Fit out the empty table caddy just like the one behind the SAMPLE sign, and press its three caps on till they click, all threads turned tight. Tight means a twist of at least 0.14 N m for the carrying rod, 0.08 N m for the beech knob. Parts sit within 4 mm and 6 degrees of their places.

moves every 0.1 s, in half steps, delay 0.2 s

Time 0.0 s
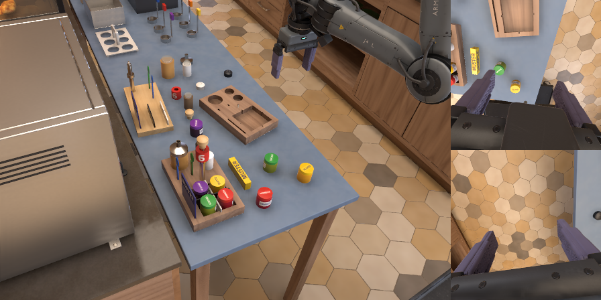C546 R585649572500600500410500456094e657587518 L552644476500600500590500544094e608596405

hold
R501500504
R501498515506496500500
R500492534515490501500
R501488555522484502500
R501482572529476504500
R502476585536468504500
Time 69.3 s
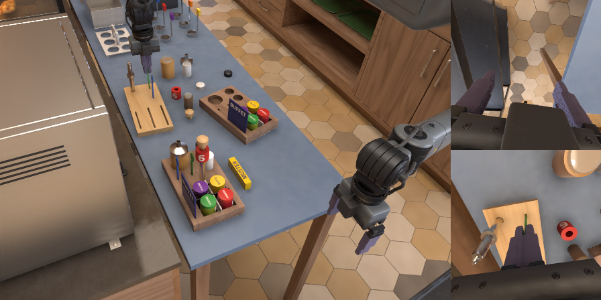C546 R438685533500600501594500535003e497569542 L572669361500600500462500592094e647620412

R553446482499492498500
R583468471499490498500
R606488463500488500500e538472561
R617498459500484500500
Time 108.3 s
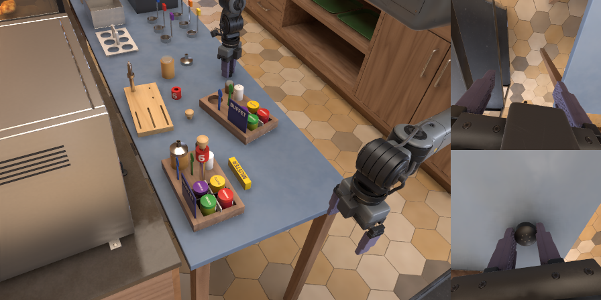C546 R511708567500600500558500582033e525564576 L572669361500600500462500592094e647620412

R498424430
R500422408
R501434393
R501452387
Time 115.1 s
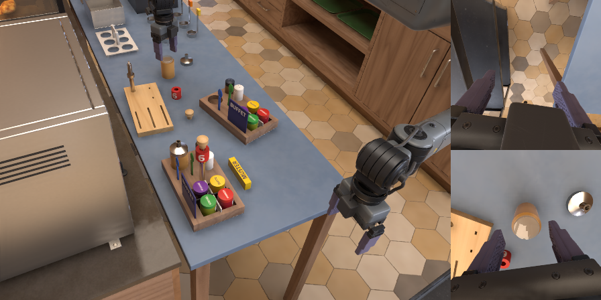C546 R452687562500600500557500582069e506566558 L572669361500600500462500592094e647620412

R502510499
R502520499503500501500
R502532499
R500538500
R502538499
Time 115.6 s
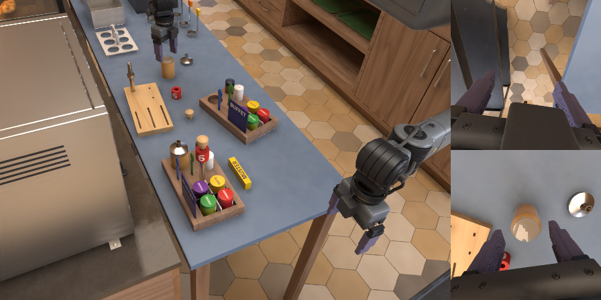C546 R452690562500600501557499582069e506569556 L572669361500600500462500592094e647620412

R500528500
R500514500
hold
hold
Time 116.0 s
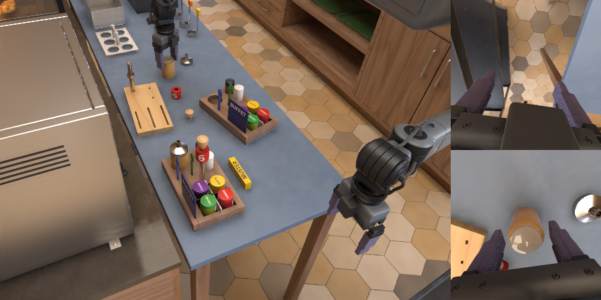C546 R452697562500600501557499582069e505574552 L572669361500600500462500592094e647620412

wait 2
R500500500500500500460
R500500500500500500460
R500500500500500500460
hold
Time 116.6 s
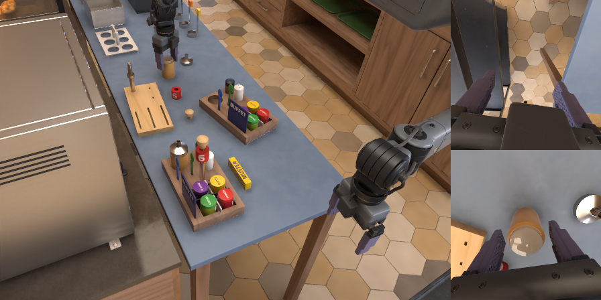C546 R452697562500600501558499582068e505574552 L572669361500600500462500592094e647620412

R500500500500500500460
R500500500500500500490
R500494500500500500490
R502484499500500500490
R509466490
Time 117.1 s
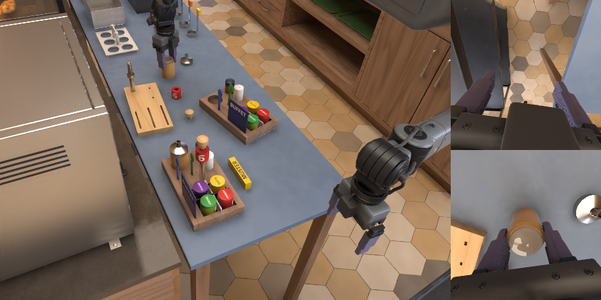C546 R452697562500600501558500582051e505574553 L572669361500600500462500592094e647620412

R526450473
R545448454
R565464435
R578482422
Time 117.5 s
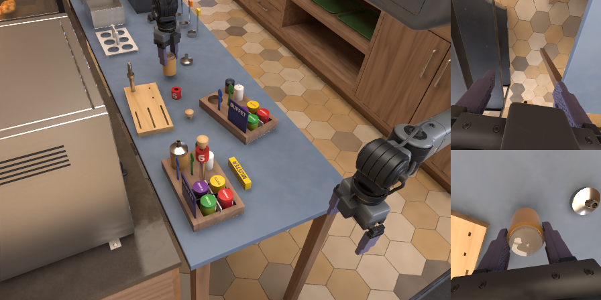C546 R456689558499600501558499582051e510564563 L572669361500600500462500592094e647620412

R582494416e517482522
R582498416
R581498419
R583500418
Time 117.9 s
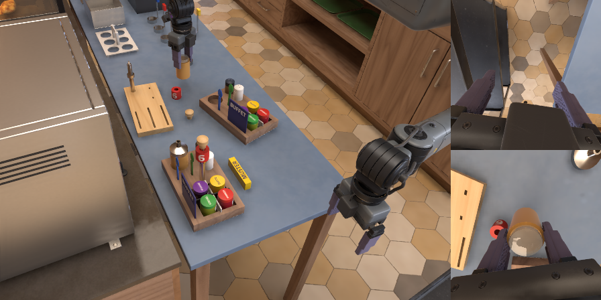C546 R471686543499600501557499582051e514560568 L572669361500600500462500592094e647620412

R583500418
R575500425
R562500438
R543502456
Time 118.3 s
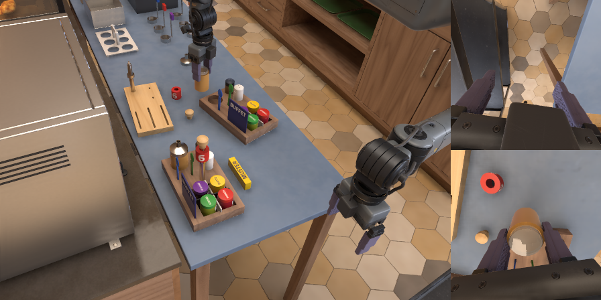C546 R491686523499600501558500582051e514562568 L572669361500600500462500592094e647620412

R521506477
R507508491
R502504499
hold
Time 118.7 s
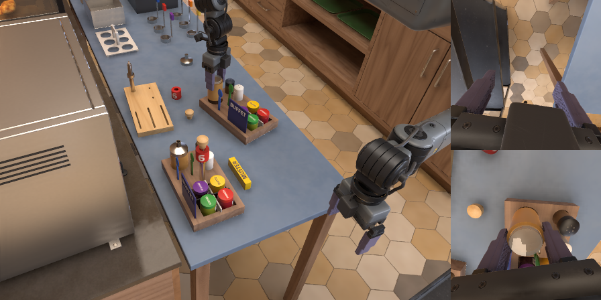C546 R499686515500600501557500582051e513564567 L572669361500600500462500592094e647620412

hold
hold
R500504500
R500510500498500501500
R500518500e493502492
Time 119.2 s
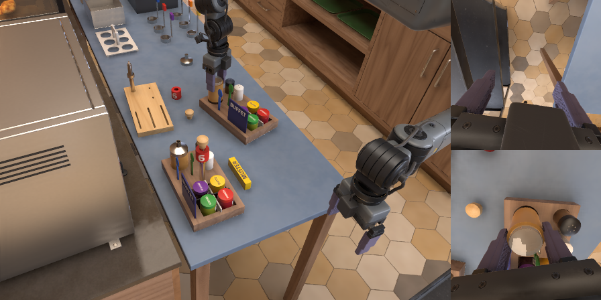C546 R499687515500600501558500582051e513565566 L572669361500600500462500592094e647620412

R500524500e491508486
R497522499
R502518499
R501510502
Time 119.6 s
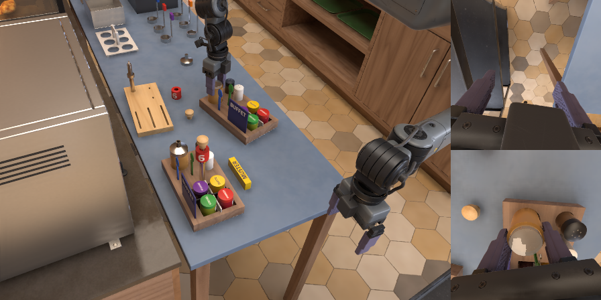C546 R499692515500600500558500582051e512566564 L572669361500600500462500592094e647620412

hold
hold
R500502500500500500518
hold
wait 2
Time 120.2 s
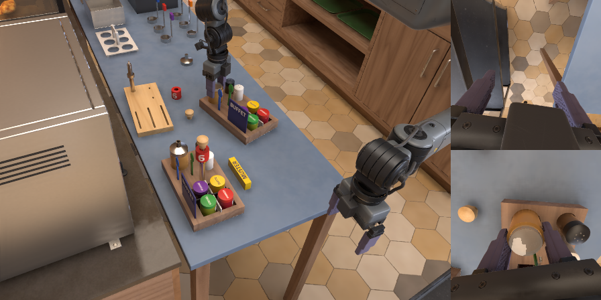C546 R499693515500600500557500582051e512567563 L572669361500600500462500592094e647620412

hold
hold
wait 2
R500498500
R500488500
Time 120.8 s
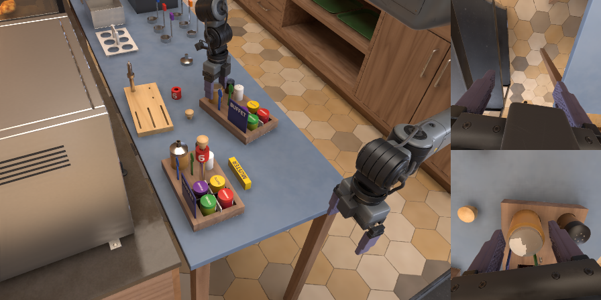C546 R499694515500600500557500582069e512567563 L572669361500600500462500592094e647620412

R500474500
R500460500
R497452503
R491464516
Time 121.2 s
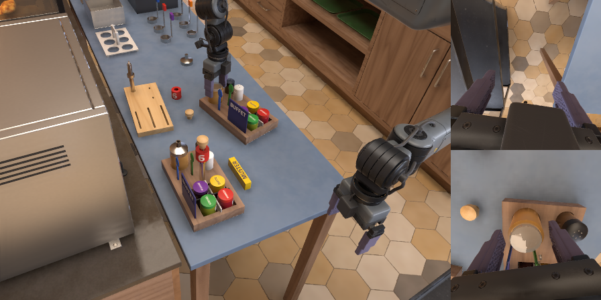C546 R500690515500600500557500582069e513565566 L572669361500600500462500592094e647620412

R485482535
R474494563
R462498587
R455500602
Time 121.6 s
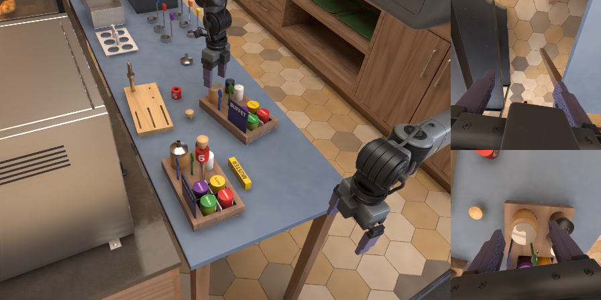C546 R498683519500600500557500582069e515561569 L572669361500600500462500592094e647620412

R454500607
R453500609
R453498609
R453500609
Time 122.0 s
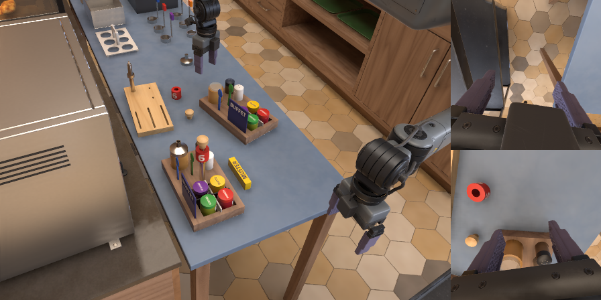C546 R487683543500600500557500582069e523556576 L572669361500600500462500592094e647620412

R453502609
R452512607
R453526603e469524475
R461546589
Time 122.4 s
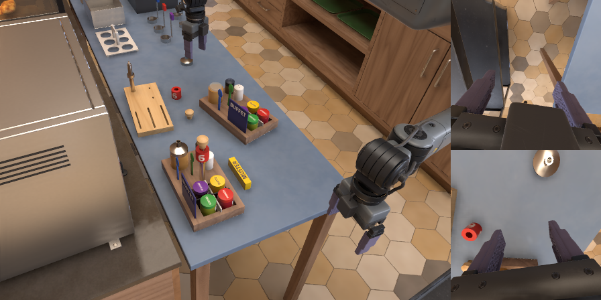C546 R478683564500600500557500582069e524556577 L572669361500600500462500592094e647620412

R467558572
R484554544
R492536520
R496518508
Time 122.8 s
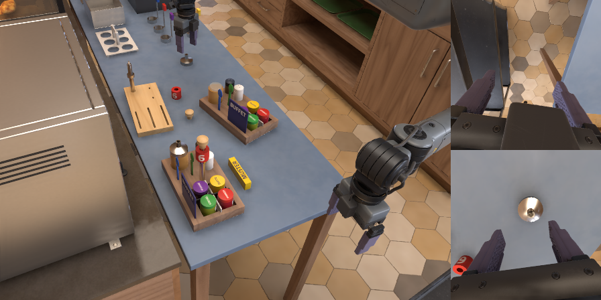C546 R469694585500600499557500582069e515568567 L572669361500600500462500592094e647620412

hold
hold
hold
R501508497
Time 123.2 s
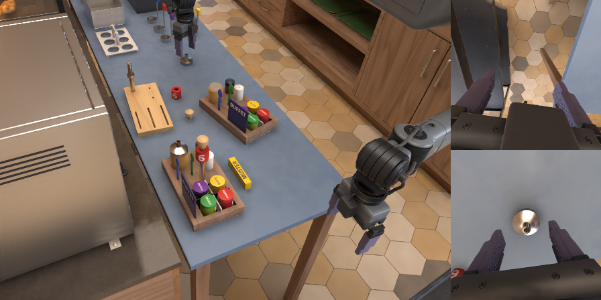C546 R468697586500600500557500582069e515570565 L572669361500600500462500592094e647620412

R504516499
R504526499
R502532499
R500534500
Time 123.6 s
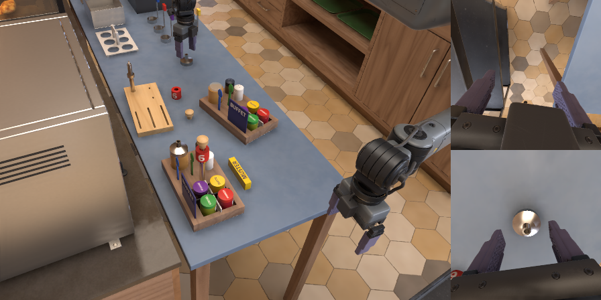C546 R468700586500600500557500582069e514573564 L572669361500600500462500592094e647620412

R500534500
R500530500
R500522500
hold
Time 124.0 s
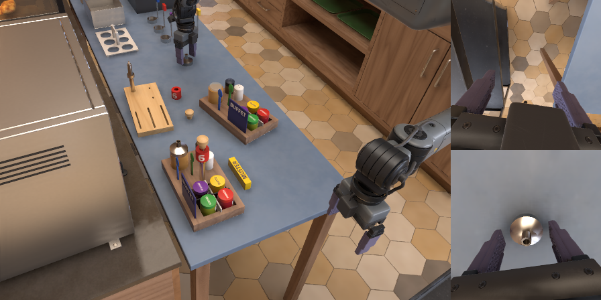C546 R468708586500600500557500582069e514582558 L572669361500600500462500592094e647620412

hold
R499500503
hold
hold
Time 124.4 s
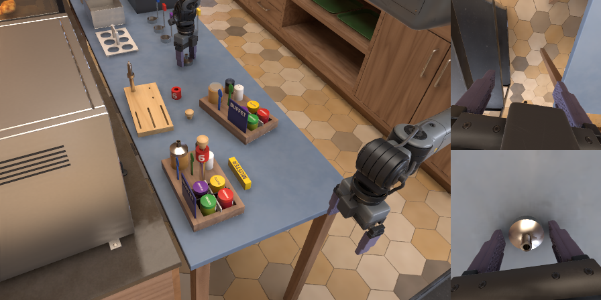C546 R468709586500600500558500582069e514583556 L572669361500600500462500592094e647620412

R500500500500500500460
R500500500500500500460
R500500500500500500460
hold
R500500500500500500460
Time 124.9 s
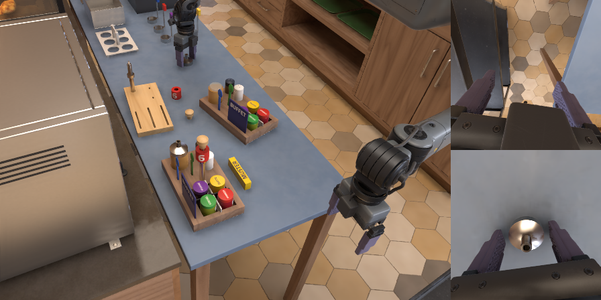C546 R468709586500600500557500582067e514584556 L572669361500600500462500592094e647620412

R500500500500500500490
R500498500502500499490
R501486497502500499490
R505468490500500500500
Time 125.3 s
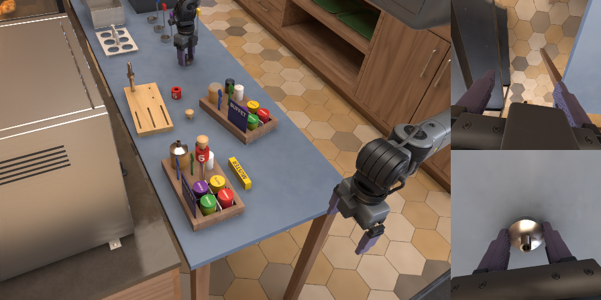C546 R468709586500600500557500582051e514583556 L572669361500600500462500592094e647620412

R515446471
R522428449e527416571
R530420425e540422568
R539418404
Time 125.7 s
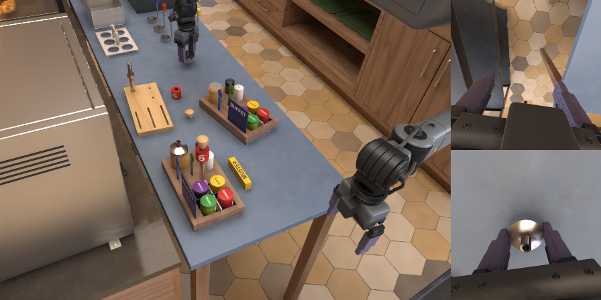C546 R471700582500600501558499582051e517568568 L572669361500600500462500592094e647620412

R544430390
R548450382
R553474378
R555492377
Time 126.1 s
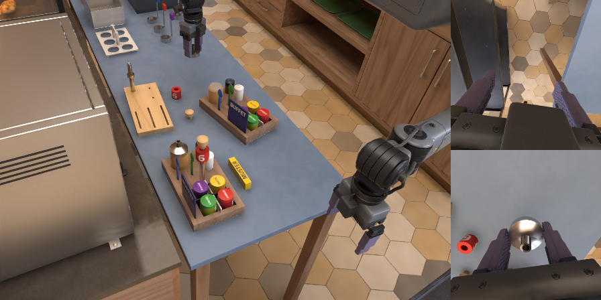C546 R478685564499600501557500582051e524558577 L572669361500600500462500592094e647620412

R552500376
R551500379
R548500388e468522471
R541502404
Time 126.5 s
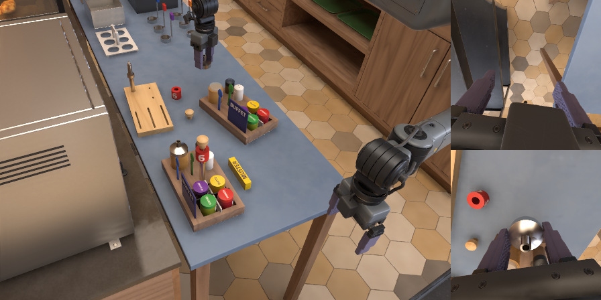C546 R489682537500600501557500582051e523558576 L572669361500600500462500592094e647620412

R528504432
R517508466
R507508489
R501504497
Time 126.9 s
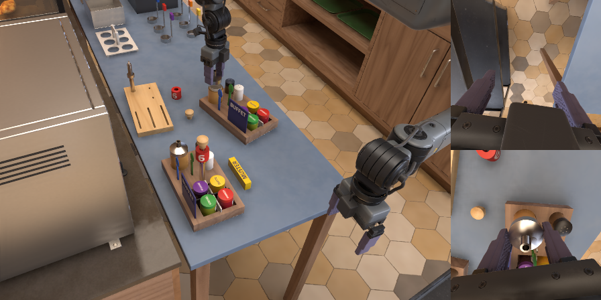C546 R498682517500600501557500582051e517563570 L572669361500600500462500592094e647620412

hold
hold
R500504500498500501500
R500510500
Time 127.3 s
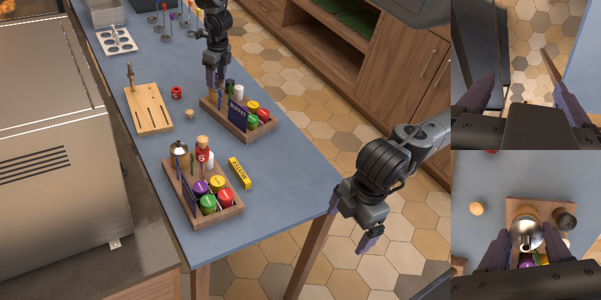C546 R499683515500600500557500582051e516564569 L572669361500600500462500592094e647620412

R500514500
R500516500
R500516500
R500516500
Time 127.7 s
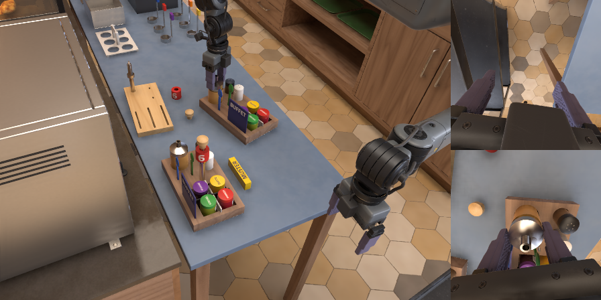C546 R499686515500600500557500582051e516566568 L572669361500600500462500592094e647620412

R500514500
R500516500
hold
R499508498
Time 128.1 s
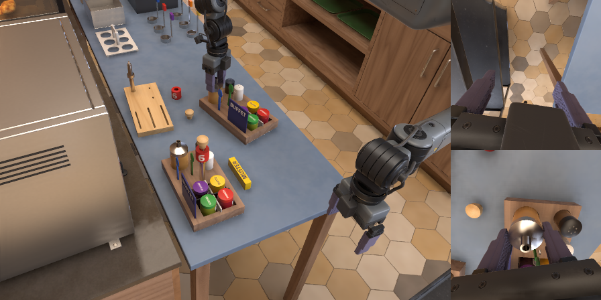C546 R499688515500600500557500582052e515567567 L572669361500600500462500592094e647620412

R499498498
R499490498
R500484500
R500482500
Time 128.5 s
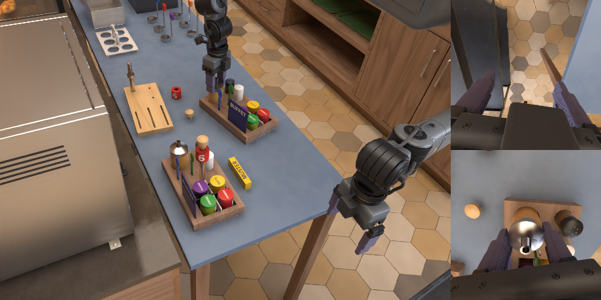C546 R499688515500600500557500582051e516567568 L572669361500600500462500592094e647620412

hold
hold
hold
R498506501
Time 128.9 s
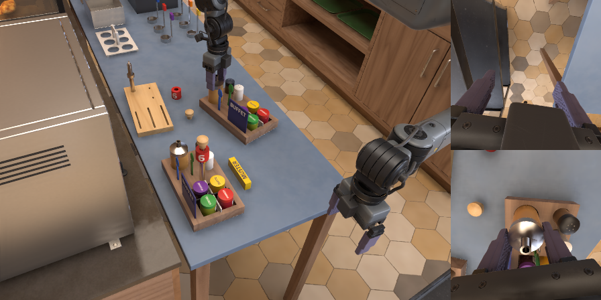C546 R499686515500600500557500582051e516566568 L572669361500600500462500592094e647620412

R500516500
R500516500
R500510500
R500504500
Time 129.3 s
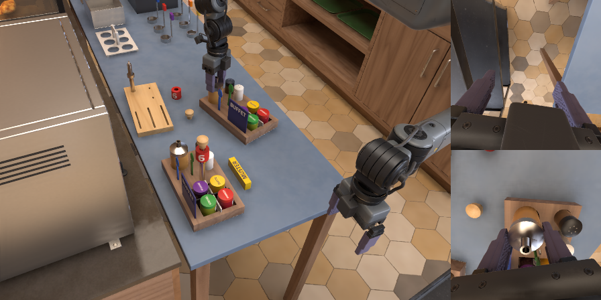C546 R499688515500600500557500582051e516567568 L572669361500600500462500592094e647620412

hold
hold
R500506500500500500510
hold
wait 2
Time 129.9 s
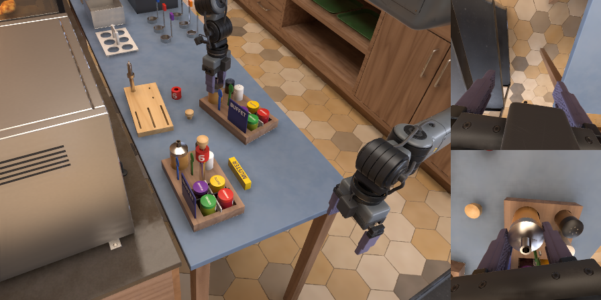C546 R499689515500600500557500582051e515567567 L572669361500600500462500592094e647620412

hold
hold
R500492500
R500480500
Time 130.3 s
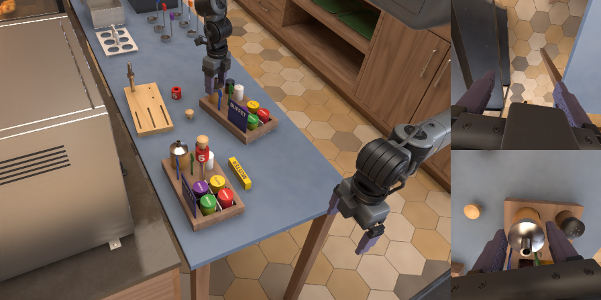C546 R499689515500600500557500582061e515568567 L572669361500600500462500592094e647620412

R498458501500498500500
R496432501
R478424504500484500500
R452438509500462500500
